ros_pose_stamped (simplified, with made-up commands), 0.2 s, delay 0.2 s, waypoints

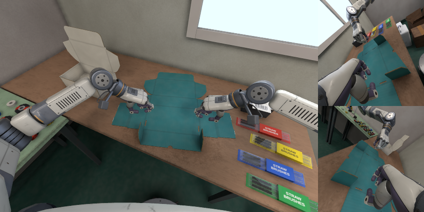R 465 -175 80, 2 10 -99, 24 96 11, 13, tips 17 27 107, 17 66 108, 6 43 74, -10 40 67, -21 39 60. L 485 97 80, 1 -11 -99, -10 99 -11, 13, tips 17 -27 106, 17 -67 108, 6 -43 74, -10 -40 66, -21 -39 60. Base. Head 3 50. Camera 127 4 564, 64 3 -77, 5 -100 0
right_pose: {position: {x: 0.4651, y: -0.1753, z: 0.0796}, orientation: {x: 0.124, y: 0.991, z: 0.053, w: 0.005}}
right_gripper: {position: 0.0127}
right_thumb: {thumb_x: 0.0169, thumb_y: 0.0272, thumb_z: 0.1067}
right_index: {index_x: 0.0172, index_y: 0.0664, index_z: 0.1081}
right_middle: {middle_x: 0.0064, middle_y: 0.0434, middle_z: 0.0744}
right_ring: {ring_x: -0.0099, ring_y: 0.0400, ring_z: 0.0666}
right_little: {little_x: -0.0214, little_y: 0.0392, little_z: 0.0599}
left_pose: {position: {x: 0.4850, y: 0.0972, z: 0.0797}, orientation: {x: -0.048, y: 0.997, z: -0.053, w: 0.002}}
left_gripper: {position: 0.0129}
left_thumb: {thumb_x: 0.0174, thumb_y: -0.0270, thumb_z: 0.1063}
left_index: {index_x: 0.0172, index_y: -0.0665, index_z: 0.1080}
left_middle: {middle_x: 0.0063, middle_y: -0.0433, middle_z: 0.0739}
left_ring: {ring_x: -0.0097, ring_y: -0.0402, ring_z: 0.0660}
left_little: {little_x: -0.0212, little_y: -0.0391, little_z: 0.0598}
base: {forward: 0.0000, left: 0.0000, turn_left: 0.000}
head: {pan: 0.051, tilt: 0.880}

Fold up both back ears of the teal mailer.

right_pose: {position: {x: 0.5376, y: -0.2216, z: 0.0596}, orientation: {x: 0.127, y: 0.991, z: 0.052, w: 0.008}}
right_gripper: {position: 0.0134}
right_thumb: {thumb_x: 0.0168, thumb_y: 0.0266, thumb_z: 0.1068}
right_index: {index_x: 0.0171, index_y: 0.0662, index_z: 0.1081}
right_middle: {middle_x: 0.0063, middle_y: 0.0435, middle_z: 0.0745}
right_little: {little_x: -0.0211, little_y: 0.0392, little_z: 0.0600}
left_pose: {position: {x: 0.5634, y: 0.1313, z: 0.0597}, orientation: {x: -0.053, y: 0.997, z: -0.052, w: 0.003}}
left_gripper: {position: 0.0136}
left_thumb: {thumb_x: 0.0175, thumb_y: -0.0271, thumb_z: 0.1067}
left_index: {index_x: 0.0168, index_y: -0.0662, index_z: 0.1076}
left_middle: {middle_x: 0.0063, middle_y: -0.0434, middle_z: 0.0741}
left_little: {little_x: -0.0206, little_y: -0.0393, little_z: 0.0598}
base: {forward: -0.0001, left: 0.0001, turn_left: 0.000}
head: {pan: 0.054, tilt: 0.879}
